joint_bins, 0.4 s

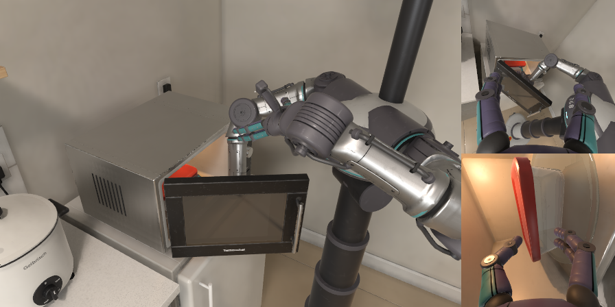R joints 73 26 36 84 17 86 155, 388 -296 975, 67 -66 -35, -25 24 -94, 38, tips 0 -25 96, 8 24 97, -8 24 97. L joints 122 62 87 101 -24 -60 71, 315 106 1412, 9 -92 -37, -88 -25 41, 83, tips 0 50 96, 8 -49 97, -8 -49 97. Torso joints 534. Camera 495 598 1671, -21 -82 -54, -97 24 1

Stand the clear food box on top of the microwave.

127 129 128 103 127 104 122 116 128 129 128 128 127 128 128 128 128 128 128 128 128 128 128 128 255 128 128 128 128 128 128 128 128 128 128
